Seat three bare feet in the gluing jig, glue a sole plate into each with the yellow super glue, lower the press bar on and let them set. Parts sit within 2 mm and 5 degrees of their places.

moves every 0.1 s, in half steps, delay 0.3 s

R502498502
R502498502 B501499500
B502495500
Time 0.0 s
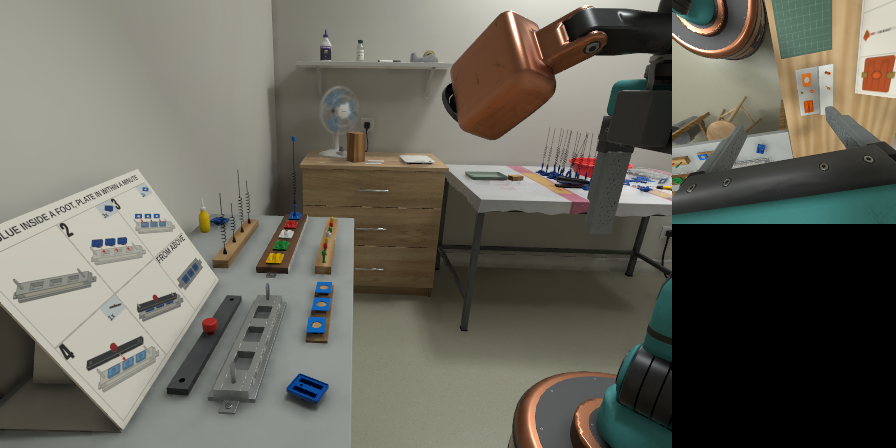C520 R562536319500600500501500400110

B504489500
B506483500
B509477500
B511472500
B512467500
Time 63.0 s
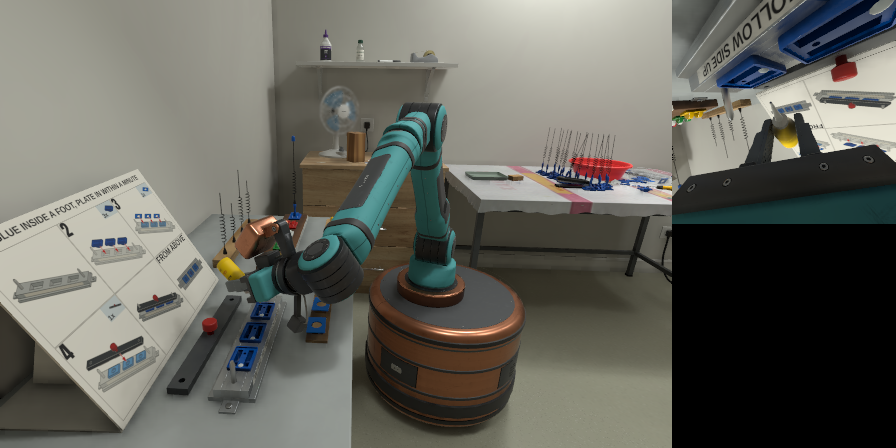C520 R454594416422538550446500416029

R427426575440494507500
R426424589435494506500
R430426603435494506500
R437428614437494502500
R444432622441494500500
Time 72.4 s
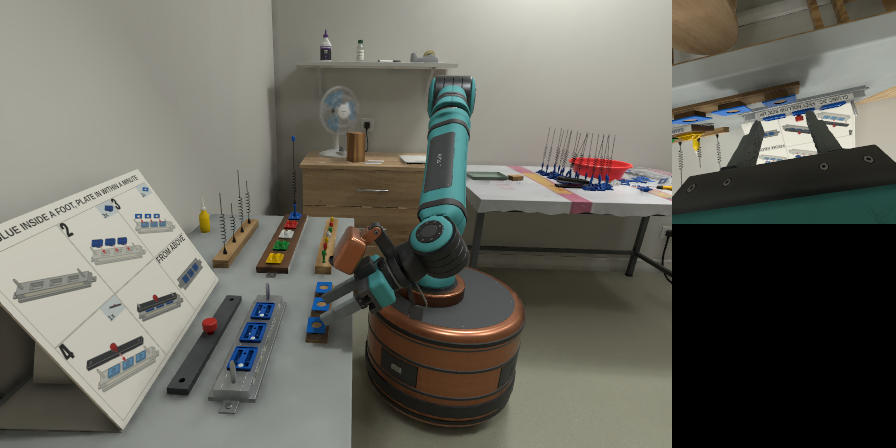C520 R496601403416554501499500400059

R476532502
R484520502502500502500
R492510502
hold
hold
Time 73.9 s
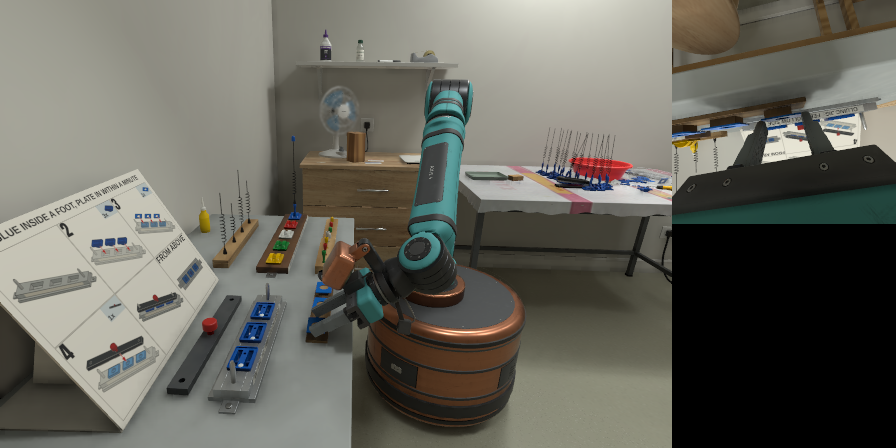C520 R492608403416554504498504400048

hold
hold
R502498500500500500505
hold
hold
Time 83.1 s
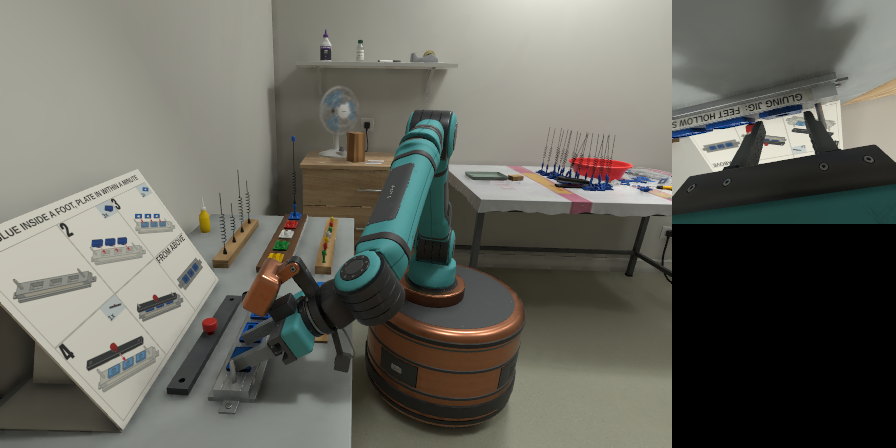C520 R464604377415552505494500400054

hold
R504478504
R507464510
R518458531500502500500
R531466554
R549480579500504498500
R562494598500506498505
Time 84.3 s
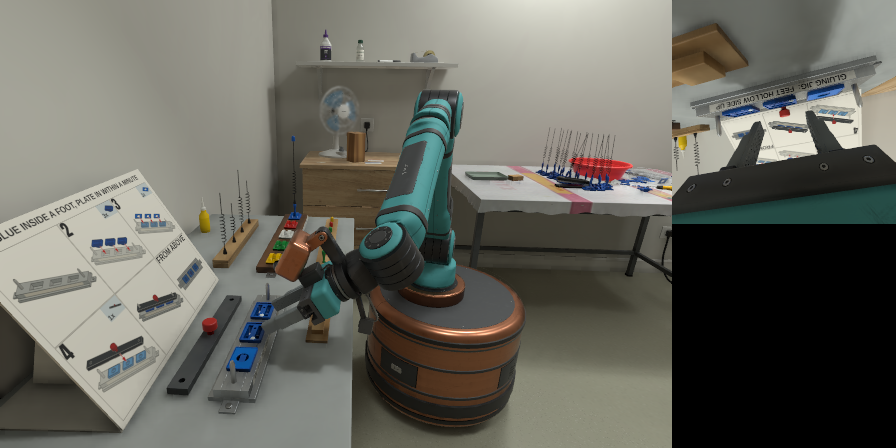C520 R475599395415553507491500400059

R593496587500502498500
R561510564
R530520543500502496500
R510520523
hold
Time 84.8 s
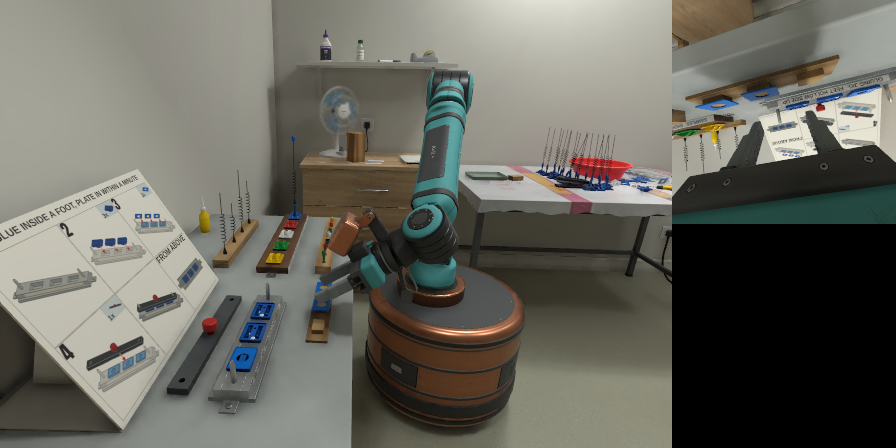C520 R494598416416553508490500400059

hold
hold
R492510503500498498500
R484522504499498494500
R476530504
R478530504
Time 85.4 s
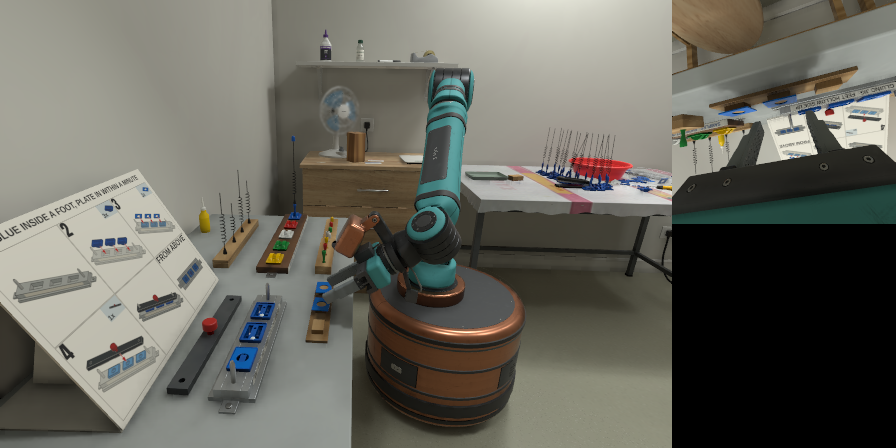C520 R498601421417555509489500401059

R484522504
hold
hold
hold
R500498502500500500496
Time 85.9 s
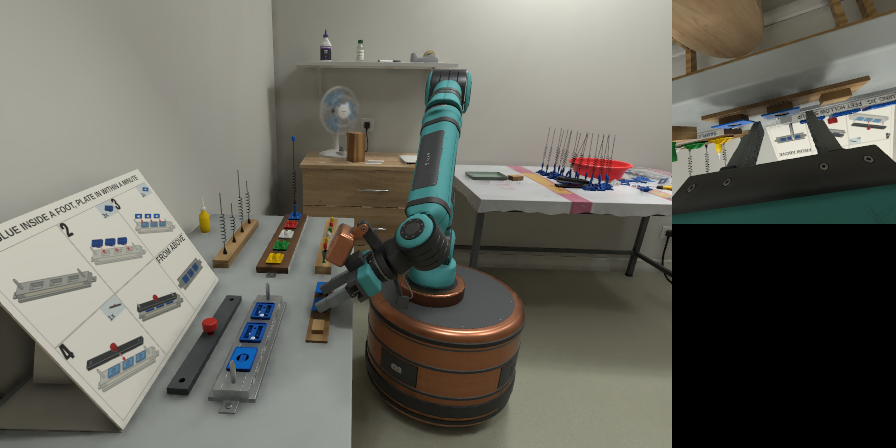C520 R494607421418557508490500400059

hold
R502498502500500500496
hold
R502496502500500500496
hold
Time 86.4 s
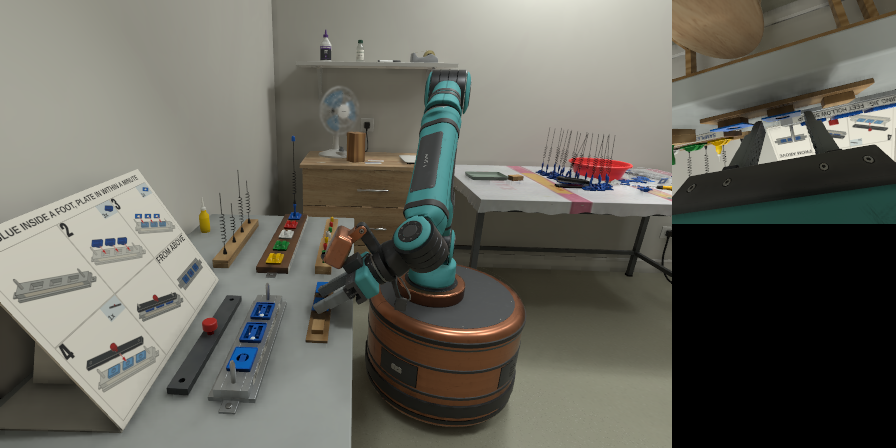C520 R493608422418557508490500400055

R500496502500500500496
hold
R502498502500500500496
hold
hold
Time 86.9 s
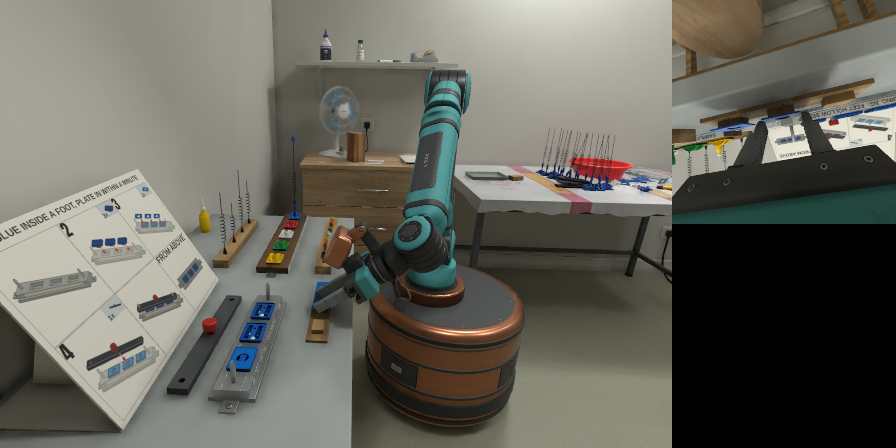C520 R493608422418557508490500400047

hold
R500476500
R498458496
R489450487
R477458472500498502500
R453472448
R431482426500496504500
R412486414498496504500
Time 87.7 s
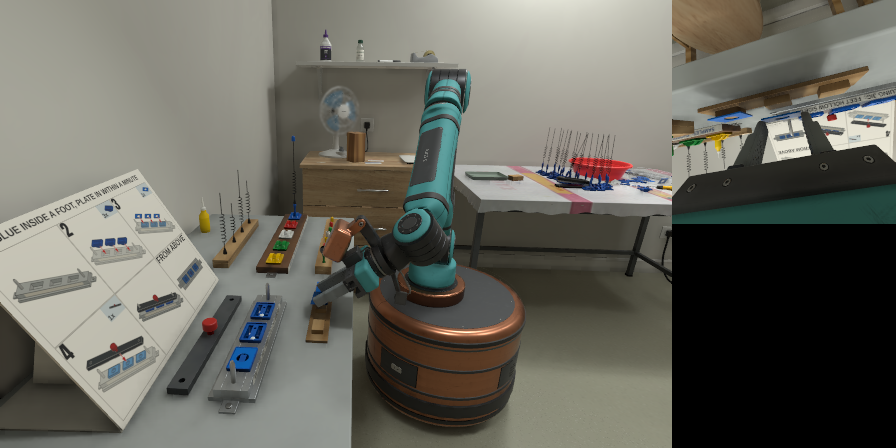C520 R493603421418557508490500400047

R404486410498494504500
R405492416
R414504424498496504500
R434520443
R457530463498496502500
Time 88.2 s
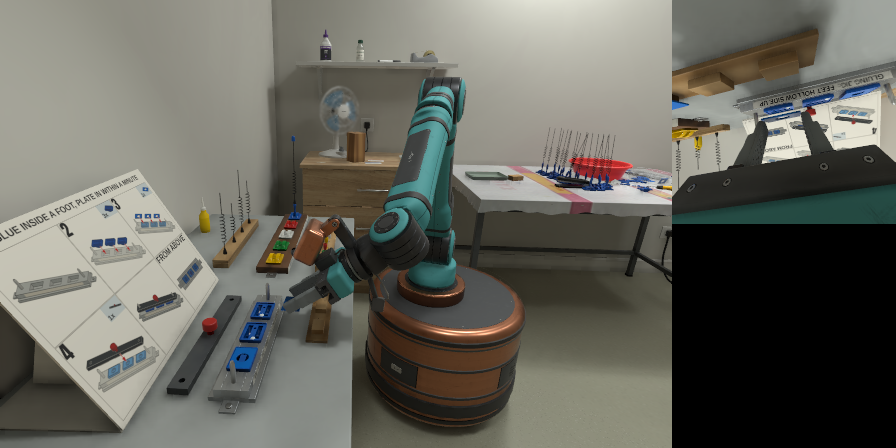C520 R478599406417556507492500400047

R479524481
R492512494
R498504498500500500500
hold
hold
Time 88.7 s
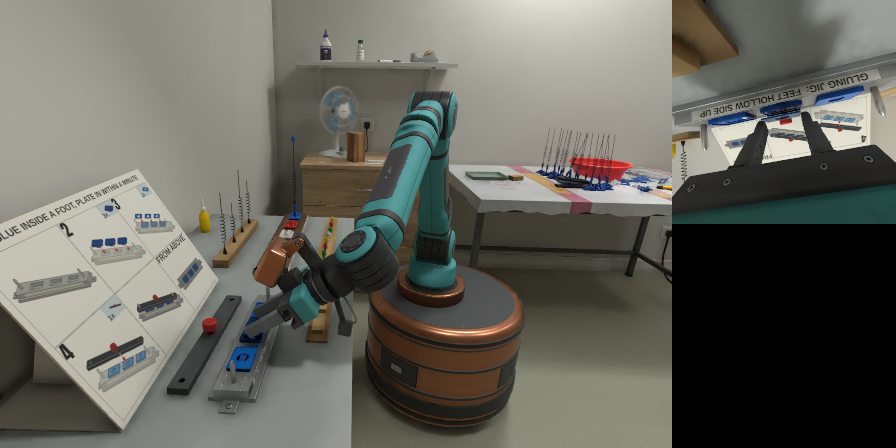C520 R465603394417555504495500400047

R502496502
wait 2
R502494502
R502494504500498500500
hold
R500496502
R500498502
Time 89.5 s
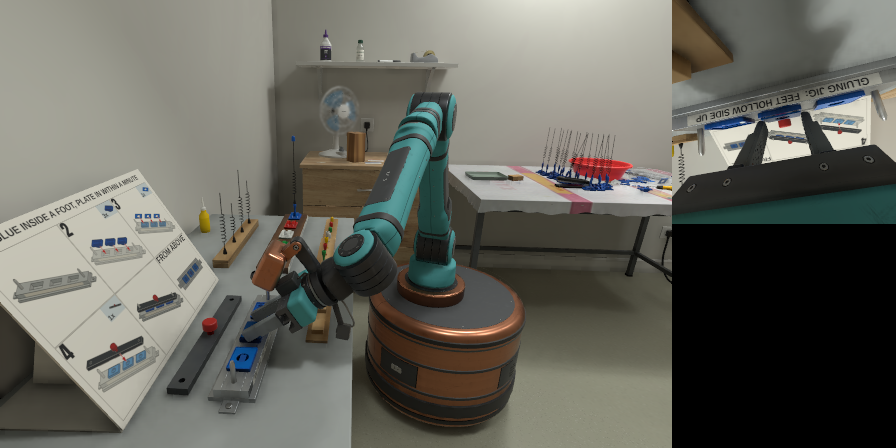C520 R464604394417555504495500400047

hold
hold
hold
R502496502500500500510
R502496502500500500507
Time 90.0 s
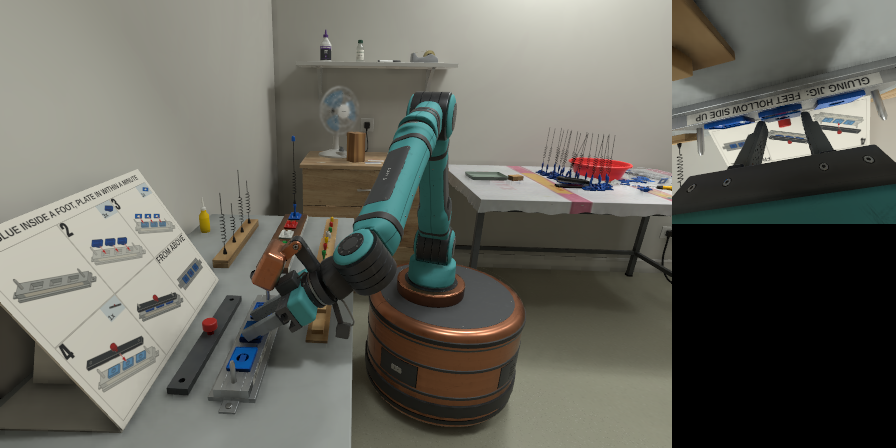C520 R464604394417555504496500400047

hold
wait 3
R502498500
R502498498500500500496
hold
R502498498
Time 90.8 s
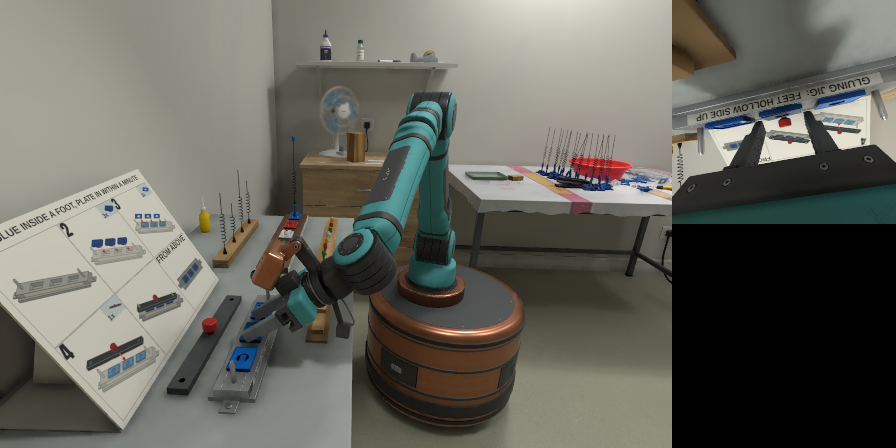C520 R464604394417555504496500400054

R502498498
R502498498
R502498498
hold
R502496504
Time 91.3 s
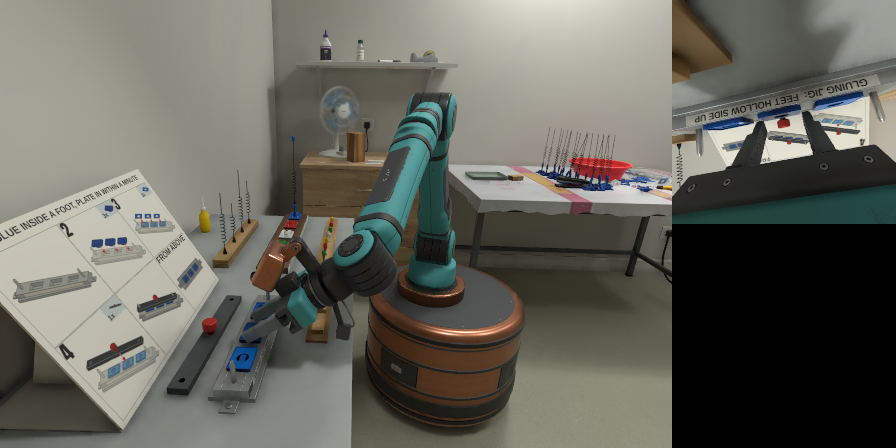C520 R464604394417555504496500400050

R500496508
R500492508
R500490506
R502490504
R502492504500500500496
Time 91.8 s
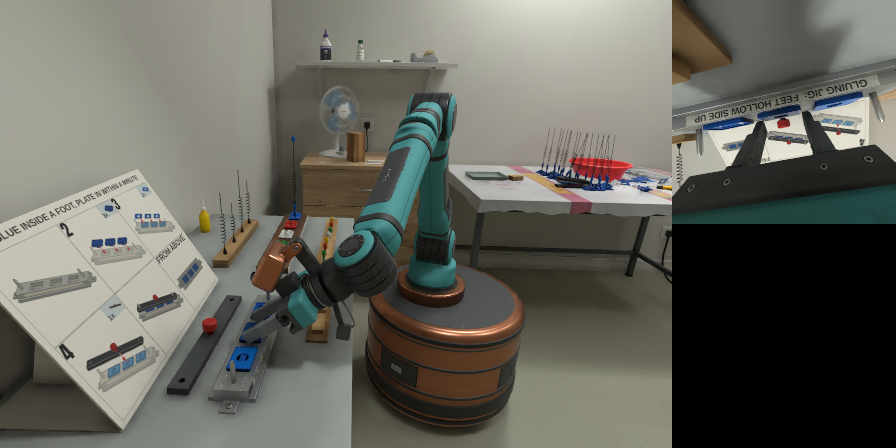C520 R464604394417555504496500400050

R502496506
R502498506500500500496
R502502504
R502506502500500500496
hold
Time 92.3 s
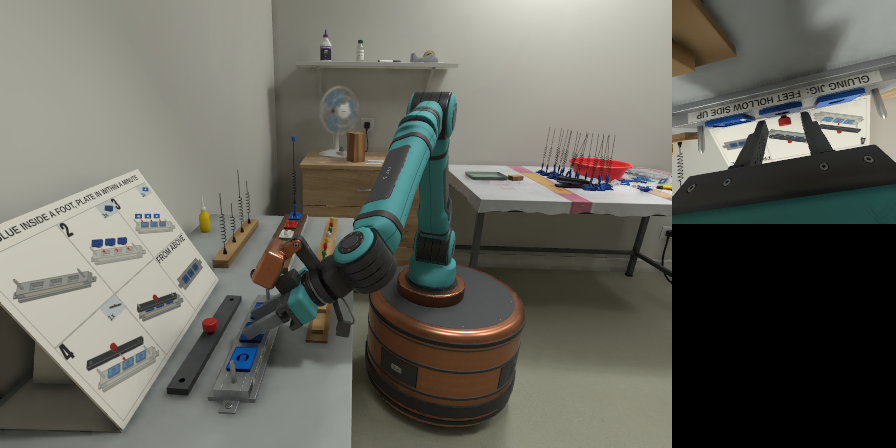C520 R464604394417555504496500400046

R502502500500500500496
R502496502
R502492502500500500496
R500492500
R500492498500500500524
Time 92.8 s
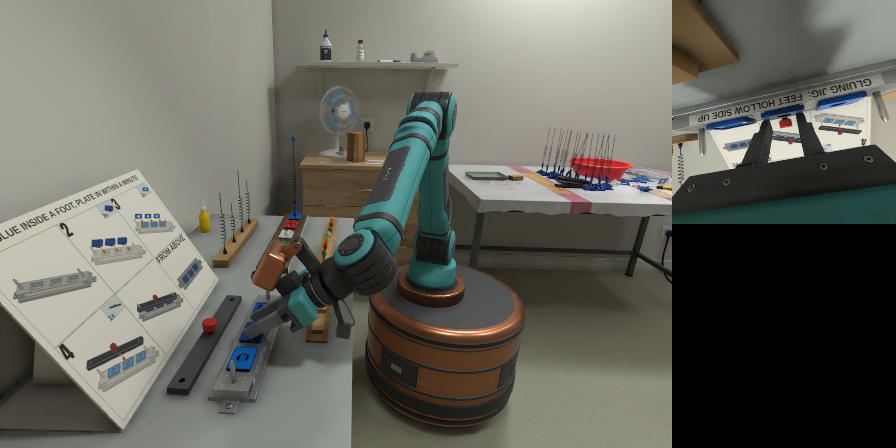C520 R464605395417555504496500400034

hold
hold
hold
hold
hold
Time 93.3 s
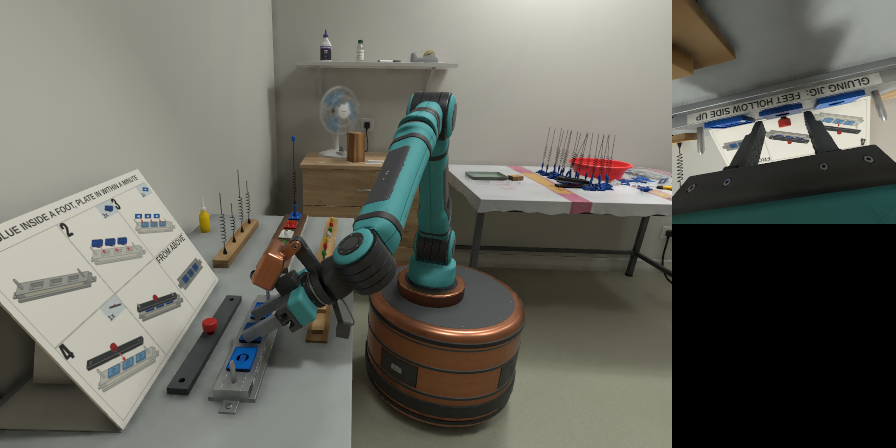C520 R464604394417555504496500400054

R504478504
R508462510
R523456523
R538468542
R559484565502500500500
R574496589502498500505
R587496606
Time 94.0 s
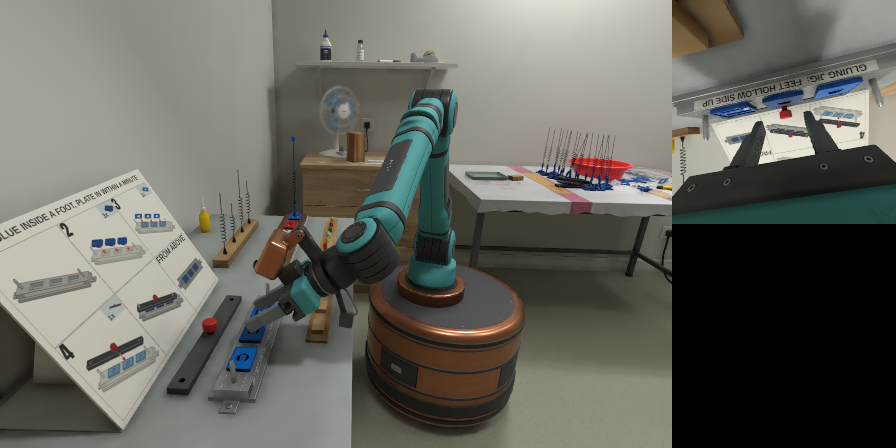C520 R466599396417555504496500400054

R591494618
R594490623
R594490623500502500500
R590496613498502502500
R579504599
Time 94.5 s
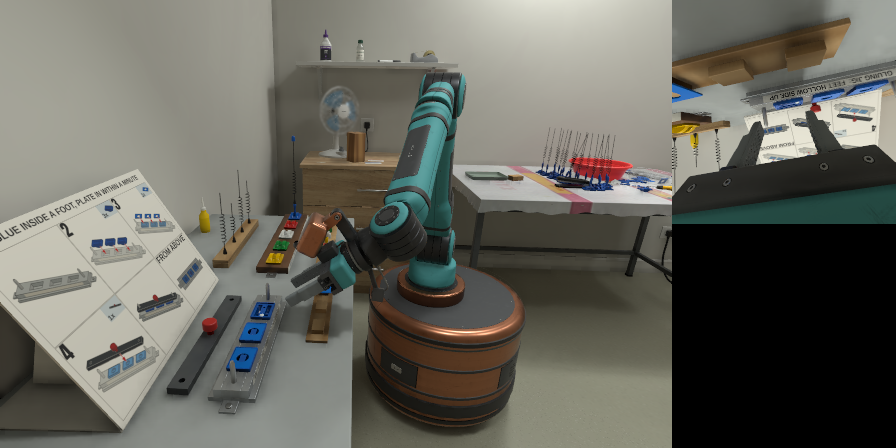C520 R482598416417555503497501400059

R555516574500500500500
R530522549
R511518528
hold
R502500506
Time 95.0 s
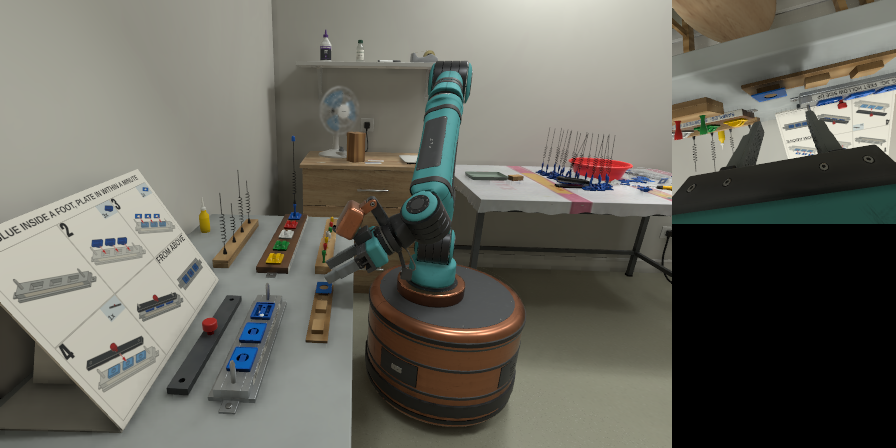C520 R498598436416554503497500400059

hold
hold
R492510502
R484524503
R476534503500500498500
R478532501
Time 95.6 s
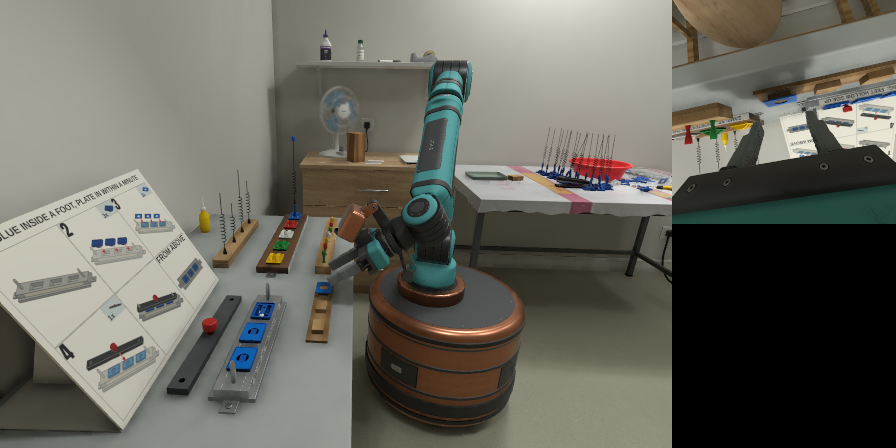C520 R499601439416555503497500400059

R484522501
hold
R498502502
hold
R500496502498500500496
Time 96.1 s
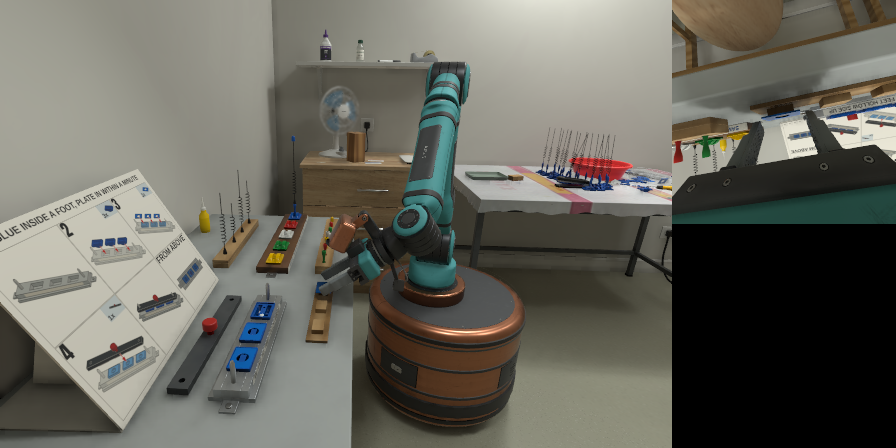C520 R494607439417555503497501400059

hold
R502496502500500500496
hold
R502498502500500500496
hold
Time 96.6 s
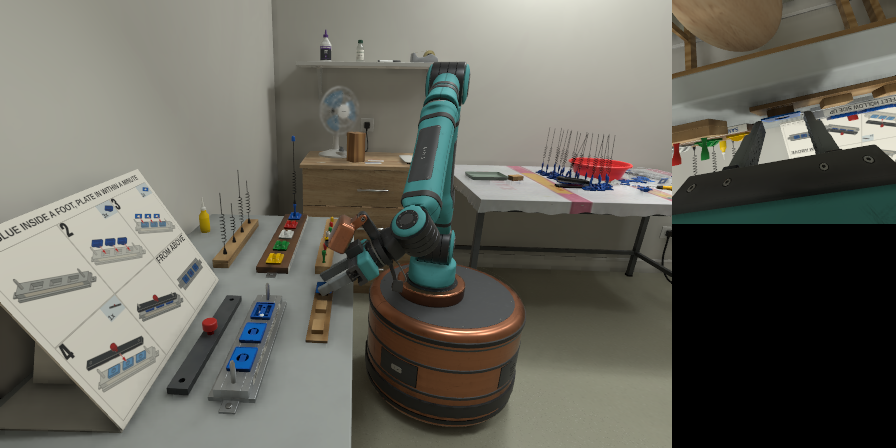C520 R494608439417555503497500400051

R502498502500500500496
hold
R502498502500500500496
hold
hold
R500476500
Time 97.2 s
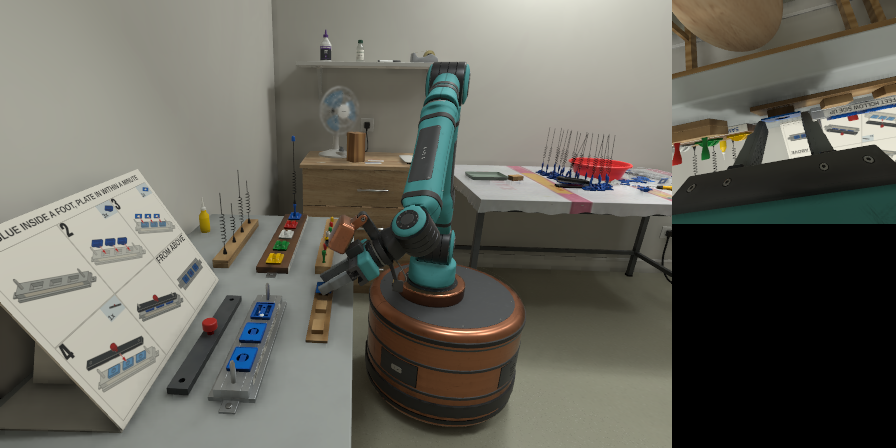C520 R494608439417555503497500400047

R498458496
R491450484500500502500
R481458467
R462472437502502502500
R445482412502502502500
R428486395502500504500
R417486390500498504500
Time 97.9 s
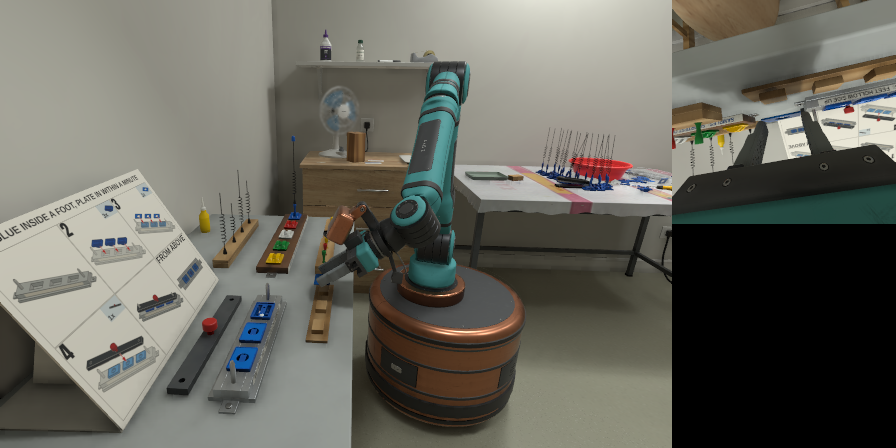C520 R493601436417555503497500400047

R413486400
R416488415
R428496449496500502500
R441508482
R460522508498502502500
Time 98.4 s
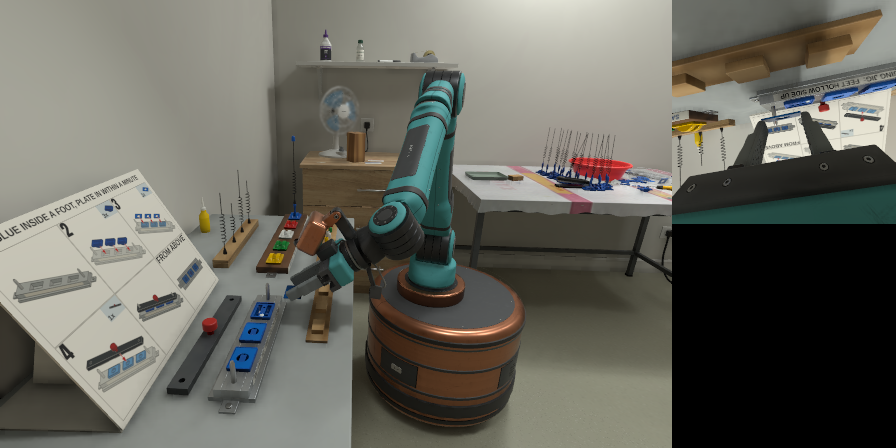C520 R478599416416554504496502400047

R477532519
R491530514500502500500
hold
R500506504
hold
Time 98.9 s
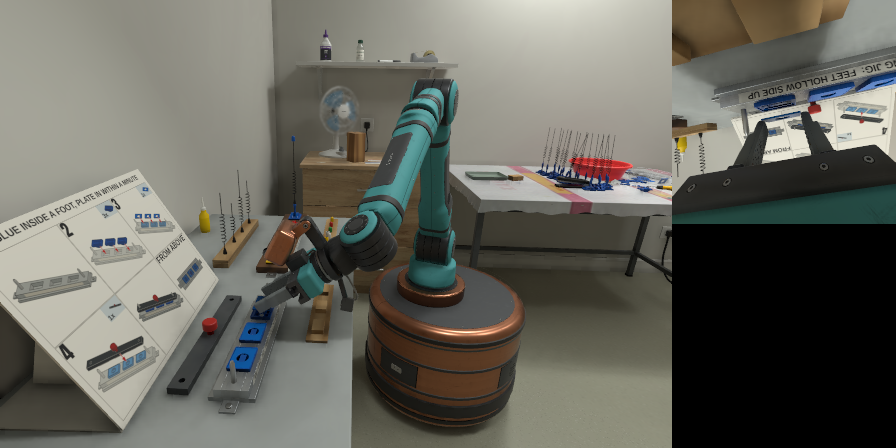C520 R466601411416554504495501400047

hold
hold
hold
R502496502500500500510
R502496502500500500507
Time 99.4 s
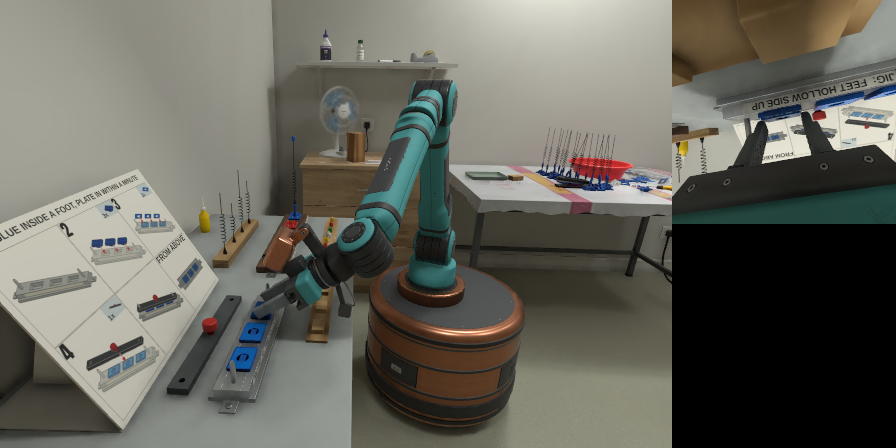C520 R465604411416554505495501400047

hold
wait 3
R500480500
R500464496
R495456480498494502500
R488462463498490502500
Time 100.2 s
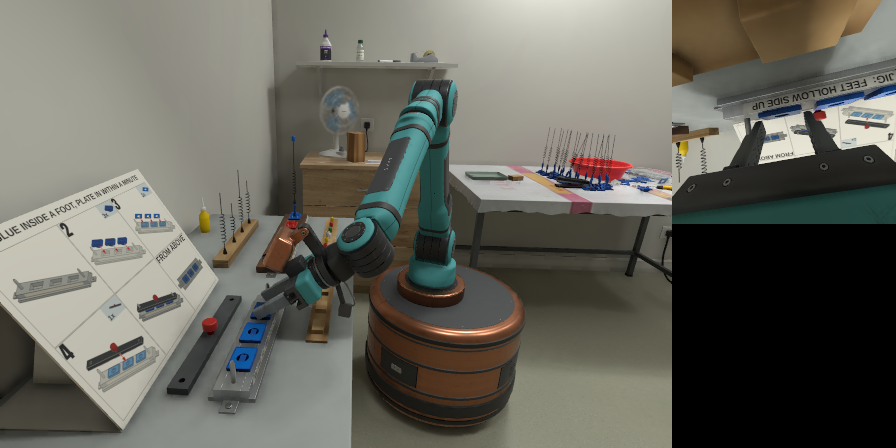C520 R465604411416554505495501400054

R475474445500484500500
R466484437500480500496
R460482452500476500500
R457476473500478500497
R457472488498478500500
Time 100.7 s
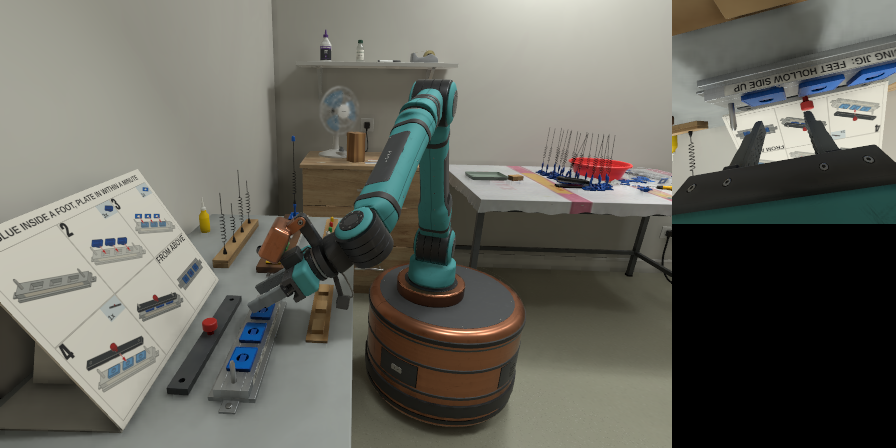C520 R464598407416554502498500400054

R457476488498480500500
R459496489498484500500
R465514489
R477518494
R488510498500498500500
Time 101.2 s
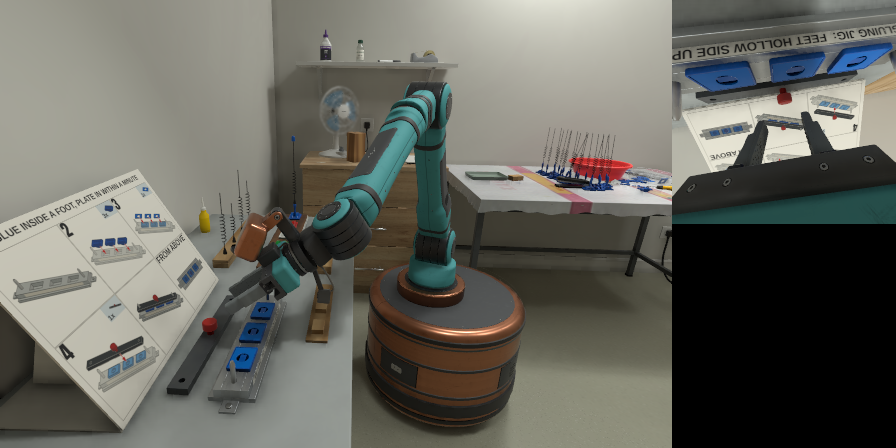C520 R454594399417554488515500401047

hold
hold
hold
R490516500
R478534498
